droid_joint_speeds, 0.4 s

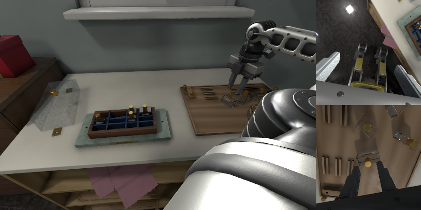R joints 88 117 -87 96 -89 90 89, 197 -617 102, 0 0 -100, -94 34 0, 34. L joints 148 26 -111 91 140 -98 59, 360 99 379, 0 0 -100, 0 -100 0, 110. Torso joints 297. Base. Head -46 42. Camera 98 -60 427, 52 -53 -67, -72 -70 0

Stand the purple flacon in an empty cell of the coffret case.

[-0.05, -0.02, -0.23, -0.01, -0.01, -0.27, 0.00, 0.70, 0.00, 0.00, 0.00, 0.00, 0.00, 0.00, 0.00, 0.00, 0.000, 0.000, 0.000, 0.000, 0.00, 0.00]
